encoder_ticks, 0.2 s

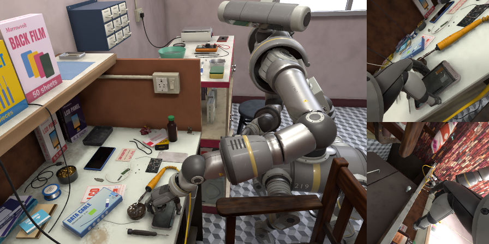R joints 28 2 -77 111 -68 -33 -34, 408 240 758, 98 18 -7, -18 98 0, 53, tips 13 -5 104, 13 84 105, 5 37 62, -9 34 55, -18 33 51. L joints -27 74 53 91 93 -40 -17, 561 601 761, 1 0 -100, -100 -1 -1, 62, tips 13 0 104, 20 -74 105, 5 -75 105, -9 -34 55, -18 -33 50. Torso joints 91. Camera 370 1133 1386, 19 -84 -50, -98 -19 -6
2367,2076,1167,3309,1280,1673,1664,53,13,-5,104,13,84,105,5,37,62,-9,34,55,-18,33,51,1744,2885,2650,3088,3110,1593,1850,62,13,0,104,20,-74,105,5,-75,105,-9,-34,55,-18,-33,50,91

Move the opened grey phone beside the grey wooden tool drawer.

2367,2076,1167,3309,1280,1673,1663,53,13,-5,104,13,84,105,5,36,63,-9,34,55,-18,32,51,1744,2885,2648,3086,3112,1595,1849,45,13,-10,105,20,-69,105,5,-71,105,-9,-34,53,-17,-33,49,91
